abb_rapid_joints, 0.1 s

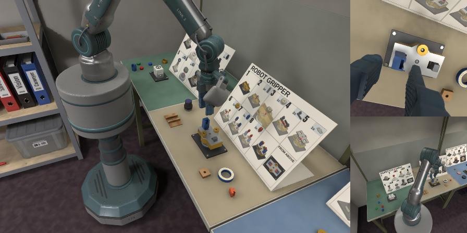R joints 55 34 102 -1 39 129, 358 -471 155, 4 -8 -100, -4 -100 8, 35. Torso joints 255. Base. Camera -60 -1055 706, 33 70 -63, 91 -42 0
MoveAbsJ [54.8,34.1,101.8,-1.3,39.1,128.5], vmax, fine, tool0;
g_MoveTo 35.0;
Set_torso [255.0];
Set_base [0.0,0.0,0.0];

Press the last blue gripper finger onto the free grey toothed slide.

MoveAbsJ [55.0,34.3,101.5,-1.1,39.2,128.1], vmax, fine, tool0;
Set_base [-4.1,-13.9,0.0];
